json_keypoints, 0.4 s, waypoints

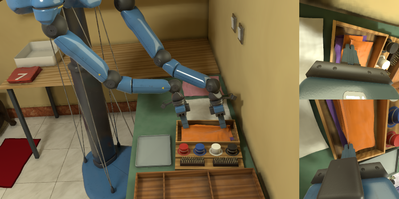R 540 130 825, 35 -7 -94, 58 -77 27, 2. L 694 246 825, 34 -5 -94, 59 -76 26, 2. Base. Camera 1301 -835 1798, -61 58 -54, 73 68 -9
{"right": {"points": [498.6, 137.7, 937.2, 533.8, 138.4, 822.0, 546.9, 121.3, 828.0]}, "left": {"points": [653.3, 252.8, 937.6, 701.1, 237.8, 827.9, 687.9, 254.8, 822.1]}, "base": [0.0, 0.0, 0.000]}

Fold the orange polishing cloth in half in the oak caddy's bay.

{"right": {"points": [498.1, 138.2, 935.6, 533.7, 138.3, 820.6, 545.3, 123.0, 825.9]}, "left": {"points": [652.6, 254.0, 935.2, 699.8, 240.0, 825.3, 688.0, 255.2, 820.1]}, "base": [0.0, 0.0, -0.001]}
